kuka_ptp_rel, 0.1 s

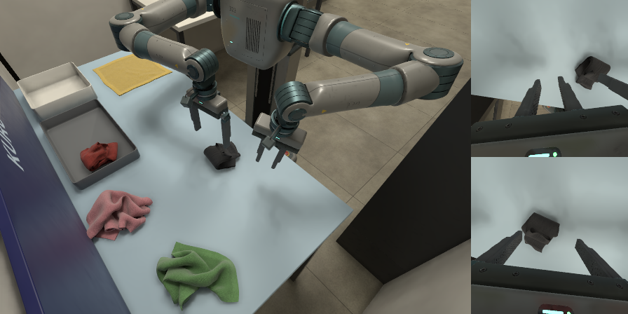R joints 92 -2 -86 91 91 -90 95, 516 164 109, 1 5 -100, -2 -100 -5, 125. L joints 120 68 -118 114 108 -80 57, 504 381 132, -2 -17 -98, 26 -95 16, 40. Torso joints 614. Base. Camera 944 610 765, -48 -39 -79, -63 78 0

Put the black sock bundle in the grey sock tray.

R: PTP_REL {A1 -0.18, A2 -1.22, A3 -0.35, A4 -1.55, A5 -0.07, A6 -0.18, A7 2.45}
